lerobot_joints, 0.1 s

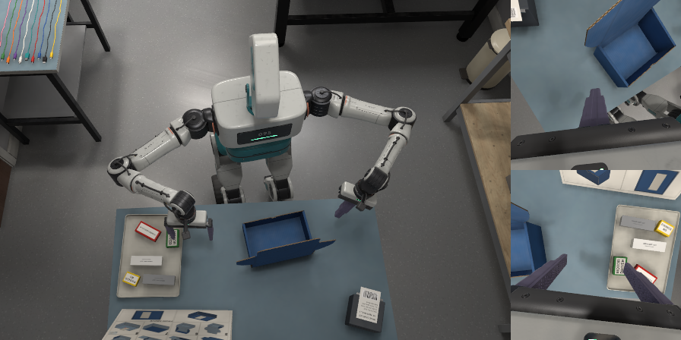R joints 86 68 -64 115 90 -106 60, 426 -331 175, 17 -3 -98, -24 -97 -1, 128. L joints 98 63 -84 108 106 -83 19, 457 225 165, 12 -33 -94, -48 -84 24, 0. Torso joints 294. Base. Camera 814 -216 1654, -37 11 -92, 22 98 2
{"right_j1.pos": 86.4, "right_j2.pos": 67.6, "right_j3.pos": -63.8, "right_j4.pos": 115.3, "right_j5.pos": 89.9, "right_j6.pos": -105.9, "right_j7.pos": 60.3, "right_grip.pos": 100, "left_j1.pos": 98.3, "left_j2.pos": 62.8, "left_j3.pos": -83.9, "left_j4.pos": 107.9, "left_j5.pos": 106.1, "left_j6.pos": -82.7, "left_j7.pos": 18.6, "left_grip.pos": 0, "t1.pos": 294.1, "forward.pos": 0.0, "left.pos": 0.0, "turn_left.pos": 0.0}

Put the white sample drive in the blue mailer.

{"right_j1.pos": 86.1, "right_j2.pos": 73.8, "right_j3.pos": -62.2, "right_j4.pos": 113.4, "right_j5.pos": 90.3, "right_j6.pos": -107.1, "right_j7.pos": 56.7, "right_grip.pos": 100, "left_j1.pos": 96.4, "left_j2.pos": 63.6, "left_j3.pos": -82.3, "left_j4.pos": 100.8, "left_j5.pos": 112.0, "left_j6.pos": -86.2, "left_j7.pos": 3.5, "left_grip.pos": 0, "t1.pos": 294.1, "forward.pos": 0.1, "left.pos": 0.0, "turn_left.pos": 0.0}
